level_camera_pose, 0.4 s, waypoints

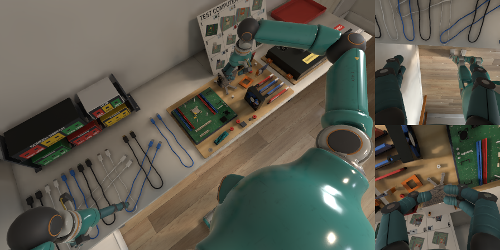R 183 662 556, 0 100 1, -94 0 -33, 20, tips 0 -19 129, 12 19 131, -12 18 131. L -276 578 -27, 0 100 0, 81 0 58, 126, tips 0 75 145, 12 -74 147, -12 -74 147. Base. Camera 795, -5 90 43, 100 5 0
R546666389500600501406500467020t500500500i500500500m500500500 L431644243500600500581500558126t500500500i500500500m500500500 B500500500

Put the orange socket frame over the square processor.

R562672399500600501431501428020
